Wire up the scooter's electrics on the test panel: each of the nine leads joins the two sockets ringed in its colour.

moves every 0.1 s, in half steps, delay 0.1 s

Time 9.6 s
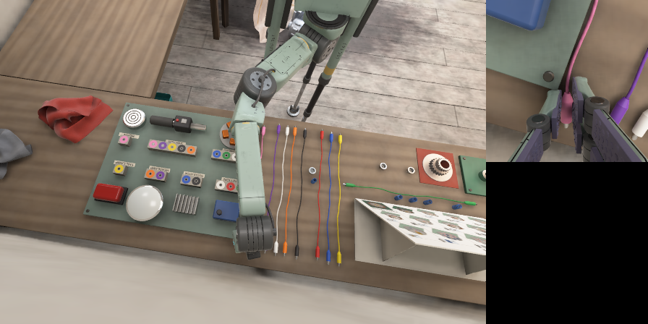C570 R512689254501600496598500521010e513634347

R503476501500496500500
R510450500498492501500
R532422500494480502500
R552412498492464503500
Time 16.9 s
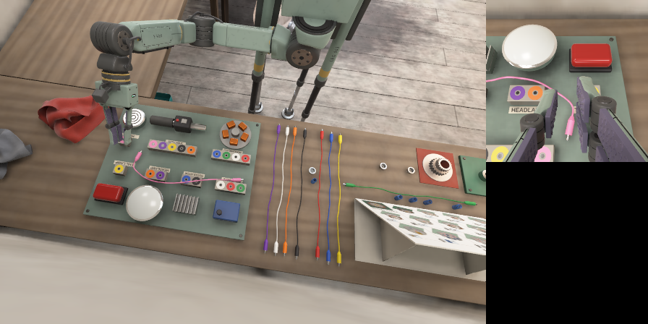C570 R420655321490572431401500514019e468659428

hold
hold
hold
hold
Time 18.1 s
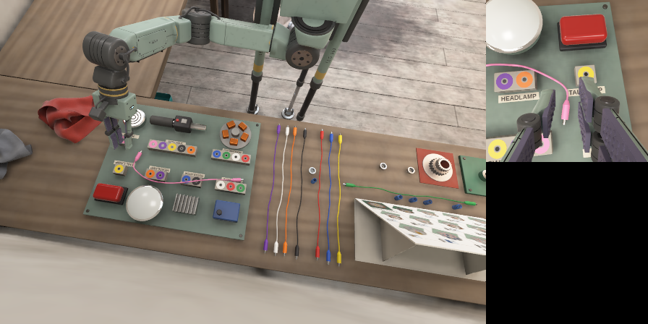C570 R420660320485588455403496525023e466649420

R498534494545518498500
R498536494543516495500
R497538495538512488500
R496538498531506481500
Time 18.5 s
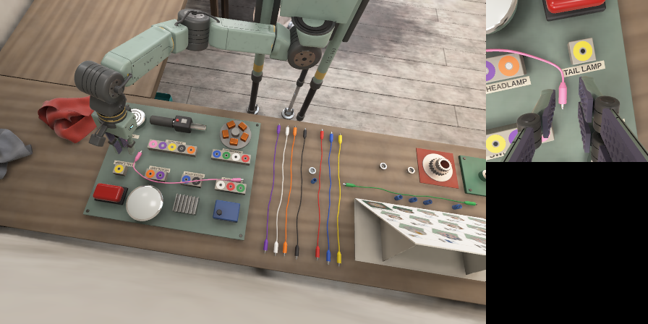C570 R420667319485598486407490534023e467639405

R498536497524502479500
R498530497517500479500e516490438
R499520498511500485500e514490456
R498508501e507490478
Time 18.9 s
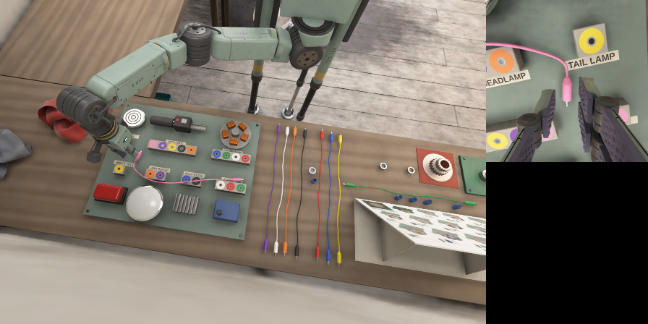C570 R419674318499600502406499535023e469637390

Re502498496
hold
R500500500
R500502500
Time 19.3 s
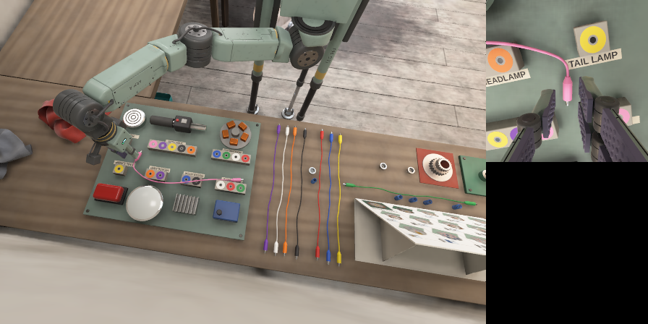C570 R419675318501600503406500535023e470636387

R500516500
R498530501
R497538499
R499540498
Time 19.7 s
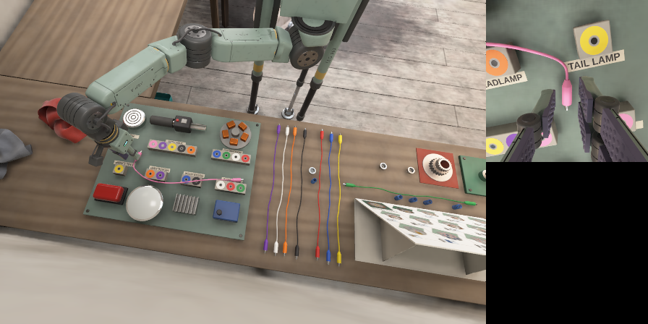C570 R419679318501600503406499535023e470638388

R499538498
R500534500
R500520500
R500508500
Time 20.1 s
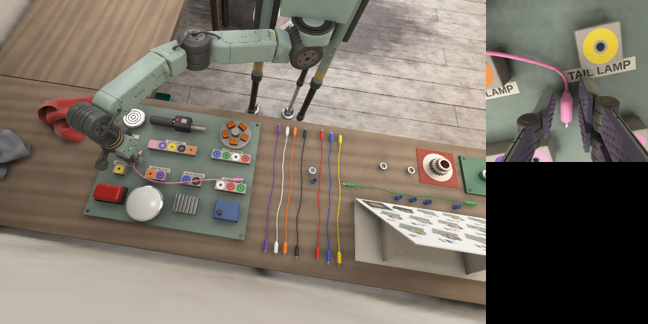C570 R419686318501600503406500535023e469642389

hold
R500500500500500500487
hold
hold
hold
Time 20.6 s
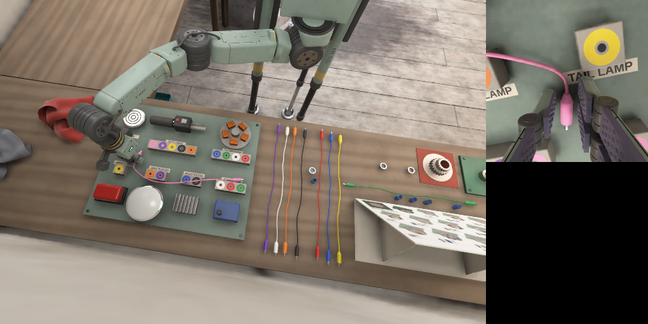C570 R419687318501600503406499535019e469642389

hold
R500500500500500500497
hold
hold
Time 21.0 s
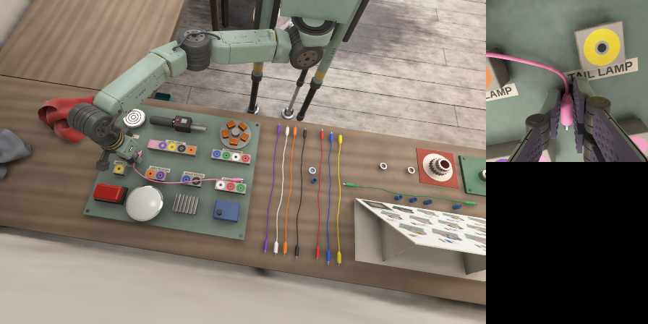C570 R419687318501600503406500535011e469642389

R498476504499500498500
R494448512497498499500
R487424534489494502500
R479414558482492503500
